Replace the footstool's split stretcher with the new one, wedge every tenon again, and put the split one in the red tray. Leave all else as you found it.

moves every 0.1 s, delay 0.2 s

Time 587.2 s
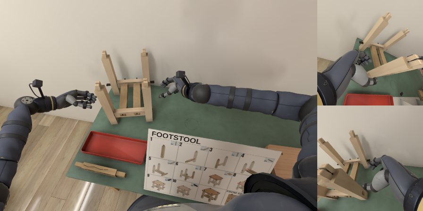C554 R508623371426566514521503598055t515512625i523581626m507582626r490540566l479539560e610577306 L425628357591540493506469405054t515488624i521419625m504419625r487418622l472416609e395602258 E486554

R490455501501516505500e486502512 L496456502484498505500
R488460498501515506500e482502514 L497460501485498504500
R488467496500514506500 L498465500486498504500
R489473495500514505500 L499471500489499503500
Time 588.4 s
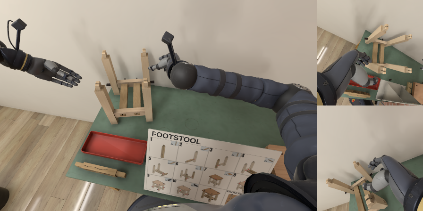C554 R501590373432554549563509577055t515512625i523581626m507582626r490540566l479539560e595578316 L422595357586546479518434427054t515488624i521419625m504419625r487418622l472416609e387579272 E486554

L500501500
hold
L500500500
hold
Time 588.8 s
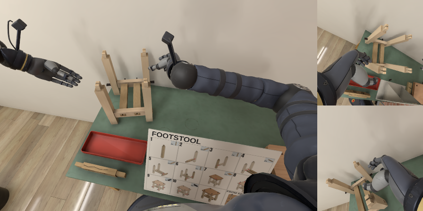C554 R501590373432554549563509577055t515512625i523581626m507582626r490540566l479539560e595578316 L422595357586546479517434427054t515488624i521419625m504419625r487418622l472416609e387579272 E486554

hold
Ri500501500
Rt500495501i500507501m499504500r500500503l500499501
Rt500486501i499513501m499512501r499501525l501497513
Rt500479499i498520499m498520500r498526550l499509537
Rt500481497i498518497m498520499r496556551l494540547
Rr499558531l491561531
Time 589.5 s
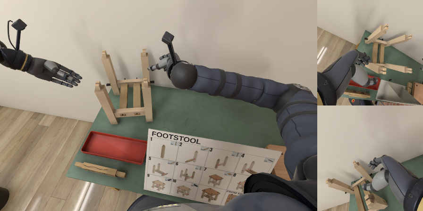C554 R501590373432554549563509577066t515506626i523588627m506586626r490539572l479537563e595578316 L422595357586546479517434427054t515488624i521419625m504419625r487418622l472416609e387579272 E486554

Rr500539507l494553508
Rm500502500r501520498
Rl501511495
Rl500507496
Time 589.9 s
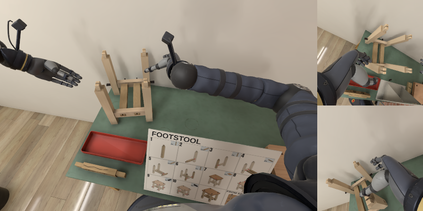C554 R501590373432554549563509577096t515488623i521606624m504605625r488596623l471592608e595578316 L422595357586546479517434427054t515488624i521419625m504419625r487418622l472416609e387579272 E486554

hold
Rr500501500
B500500496
B500500489
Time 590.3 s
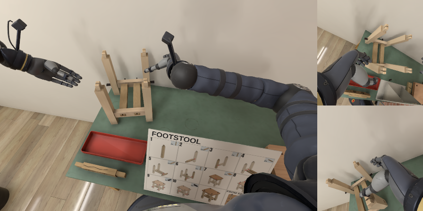C554 R501590373432554549563509577096t515488623i521606624m504606625r488606621l472602604e595578316 L422595357586546479517434427054t515488624i521419625m504419625r487418622l472416609e387579272 E486554

B499500480
R502500500 B499500471
L502500500 B499500463
R502500500 B499500456
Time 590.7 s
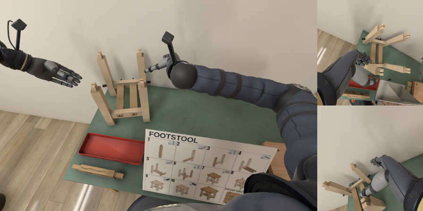C554 R501590373432554549563509577096t515488623i521606624m504606625r488607621l472601604e594578317 L422595357586546479517434427054t515488624i521419625m504419625r487418622l472416609e387579271 E486554

B499500449
R501500500 L501499500 B499500442
B498500436
L502499500 B498500431
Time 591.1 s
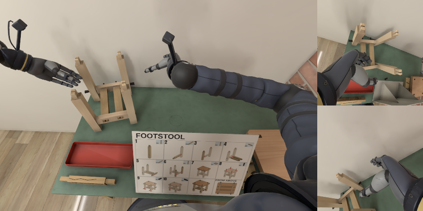C554 R501590373432554549563509577096t515488623i521606624m504606625r488607621l472602604e593578318 L422595358586546479517434427054t515488624i521419625m504419625r487418622l472416609e386579269 E486554

B498500426
L501500500 B498500422
R501500500500501500500 B498500419
B498500417
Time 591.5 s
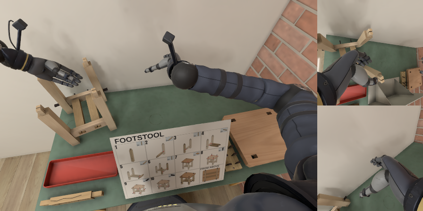C554 R502590373432554549563509577096t515488623i521606624m504606625r488607621l472602604e593578319 L423595358586546479517434427054t515488624i521419625m504419625r487418622l472416609e386579269 E486554

B498500416
B498500416
B498500417
B498500418
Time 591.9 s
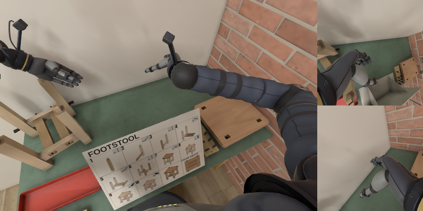C554 R502590373432554549563509577096t515488623i521606624m504606625r488607621l472602604e592578319 L423595358586546479517434427054t515488624i521419625m504419625r487418622l472416609e386579268 E486554

B498500420
B498500423
B498500427
B498500432
